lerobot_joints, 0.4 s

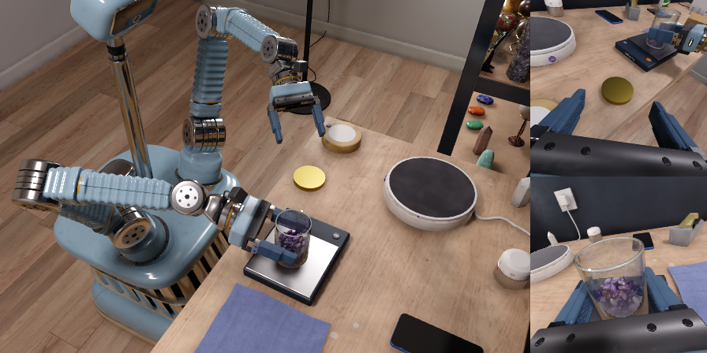R joints -64 -14 -48 109 98 -16 54, 579 -255 951, 97 14 -20, 14 -99 -1, 70. L joints -38 -9 -8 105 7 38 150, 453 41 953, 58 -66 -48, -75 -66 0, 94. Torso joints 242. Camera 805 -837 1743, -32 63 -70, 89 46 1
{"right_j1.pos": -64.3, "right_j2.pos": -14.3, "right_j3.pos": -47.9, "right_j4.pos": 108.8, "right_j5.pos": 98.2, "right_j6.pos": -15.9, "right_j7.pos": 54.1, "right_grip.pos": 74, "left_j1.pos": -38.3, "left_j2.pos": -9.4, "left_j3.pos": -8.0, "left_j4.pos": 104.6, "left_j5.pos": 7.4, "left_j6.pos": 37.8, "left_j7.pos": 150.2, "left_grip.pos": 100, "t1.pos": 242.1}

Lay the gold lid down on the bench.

{"right_j1.pos": -64.0, "right_j2.pos": -14.3, "right_j3.pos": -47.7, "right_j4.pos": 109.0, "right_j5.pos": 97.5, "right_j6.pos": -15.7, "right_j7.pos": 54.9, "right_grip.pos": 100, "left_j1.pos": -38.2, "left_j2.pos": -9.5, "left_j3.pos": -7.9, "left_j4.pos": 104.6, "left_j5.pos": 7.3, "left_j6.pos": 38.1, "left_j7.pos": 150.4, "left_grip.pos": 100, "t1.pos": 242.1}
